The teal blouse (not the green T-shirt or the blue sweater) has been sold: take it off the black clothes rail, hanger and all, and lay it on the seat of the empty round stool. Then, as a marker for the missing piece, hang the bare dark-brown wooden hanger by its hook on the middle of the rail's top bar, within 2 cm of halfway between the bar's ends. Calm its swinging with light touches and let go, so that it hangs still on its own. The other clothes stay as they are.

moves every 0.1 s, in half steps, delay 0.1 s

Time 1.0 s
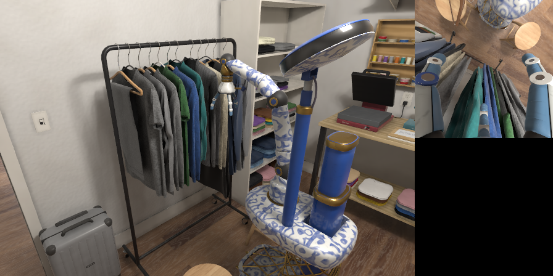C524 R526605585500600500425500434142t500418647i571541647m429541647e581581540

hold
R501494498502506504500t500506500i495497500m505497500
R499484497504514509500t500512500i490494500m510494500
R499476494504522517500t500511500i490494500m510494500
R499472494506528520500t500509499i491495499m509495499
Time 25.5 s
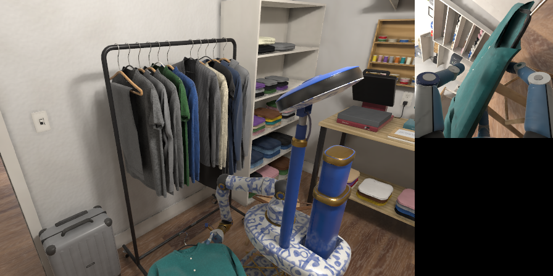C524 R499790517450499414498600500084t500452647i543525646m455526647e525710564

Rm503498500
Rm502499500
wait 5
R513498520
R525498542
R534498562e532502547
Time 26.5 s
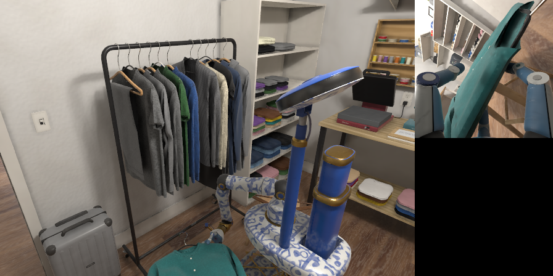C524 R499790517450499414498600500081t500452647i542524646m458525647e525710565

R540498571503498499500e538496553
R544484576510498495500
R545468574521496490500
R545448571532496483500
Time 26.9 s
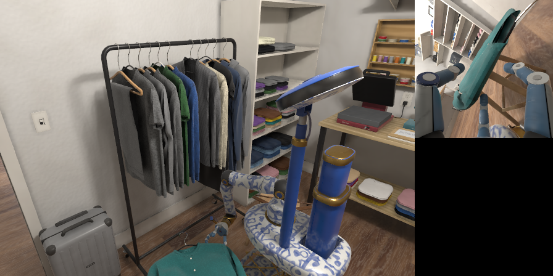C524 R508789532450503413499600503080t500452647i542524646m458524647e531707574

R543432570541494476500e487360482
R544420569547494471500e486344458
R546418570550492470500
R557420574550494470500
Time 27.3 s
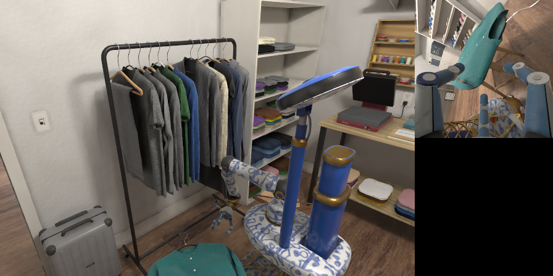C524 R518777547455534417515594531080t500452647i542524646m458524647e530680572

R572426577549494472500e518378443
R589436576542496475500e524404456
R601446576538498477500e528428471
R608454576535502479500e531442482
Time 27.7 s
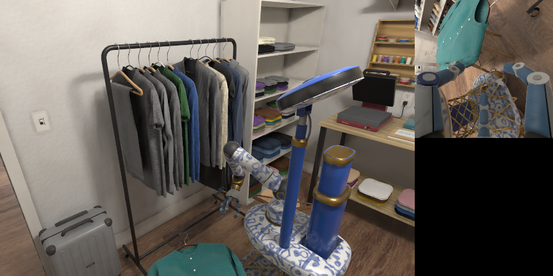C524 R533763563467567434530574560080t500452647i542524646m458524647e534654562

R610456573535502479500e528450482
R610458573535502479500e529458488
R611462576533502478500e526464493
R612474577533504478500e523480505
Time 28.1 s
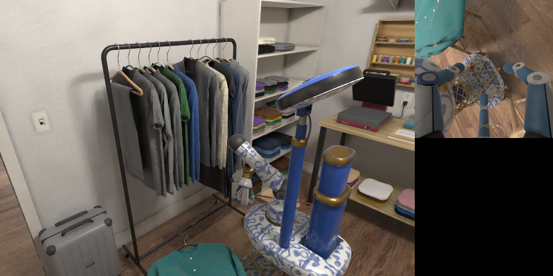C524 R556754579476585453540552575080t500452647i542524646m458524647e540643559

R612490577532508480500e519494519
R611516576529514481500e517516540
R608538576526520481500e518532557
R605550574526522481500e520540565
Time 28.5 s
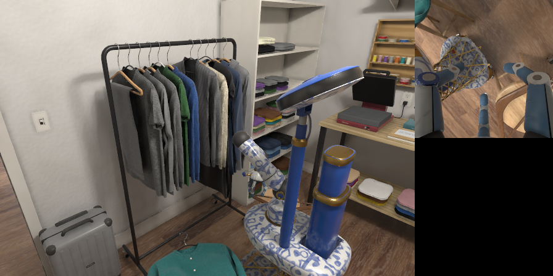C524 R579752595486595474551530581080t500452647i542524646m458524647e546642564

R599550571525522483500e523542564
R587546561521520485500
R574542555519516486500
R562534544516514489500
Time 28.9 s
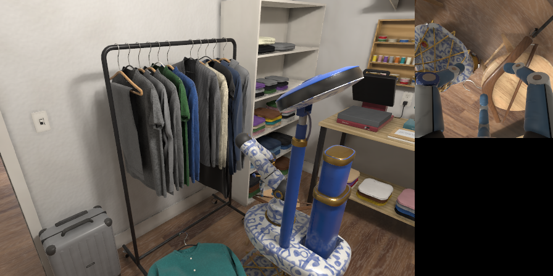C524 R600762610494599490565511575080t500452647i542524646m458524647e551650577

R548528536514512493500
R529516521509506494500
hold
hold
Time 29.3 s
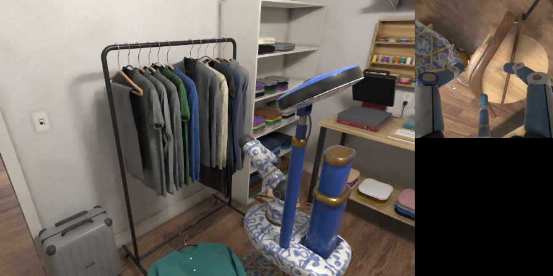C524 R611768617500600499571501570080t500452647i542524646m458524647e556655584

hold
hold
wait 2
R499502502
hold
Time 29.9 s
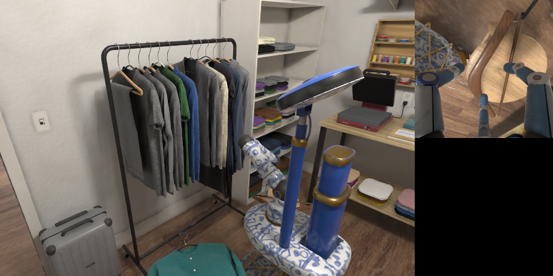C524 R611768617500600499571500570080t500452647i542524646m458524647e555655584

R500500500
hold
R499502502
R493520507502502501500e497516508
R488540516e495532516
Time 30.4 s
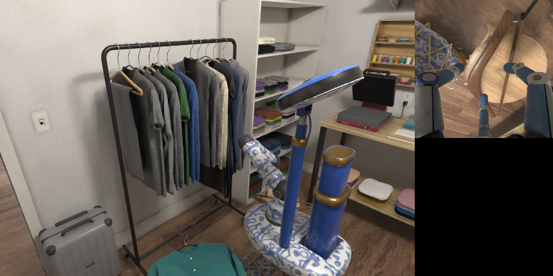C524 R610769618500600499571500570080t500452647i542524646m458524647e555655584

R483554523e496542521
R482560524e499544521
R488562516502500501500e503544521
R495560508
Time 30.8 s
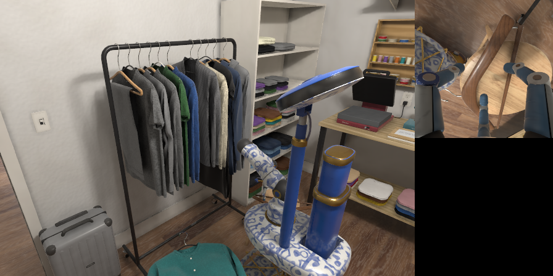C524 R607780622500600499572500569080t500452647i542524646m458524647e555663588

R498552503
R500542500
R500524500
hold
